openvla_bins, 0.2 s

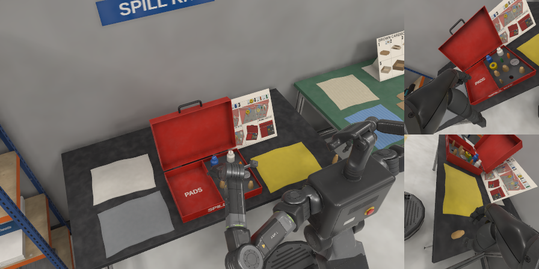R 736 83 1788, 5 70 72, -97 -13 19, 40, tips 15 19 124, 23 74 125, 6 74 126, -10 41 66, -21 39 60. L 90 203 1403, 5 70 71, 43 63 -65, 96, tips 15 12 123, 21 -106 124, 4 -106 125, -13 -107 122, -28 -104 102. Base. Camera 1484, -5 -70 -71

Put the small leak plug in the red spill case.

128 133 132 127 129 127 102 128 128 128 128 127 128 128 128 128 128 128 128 128 128 128 128 128 128 128 128 128 255 128 128 128 128 128 128 128 128 128 128 128 128 128 128 128 128 128 128
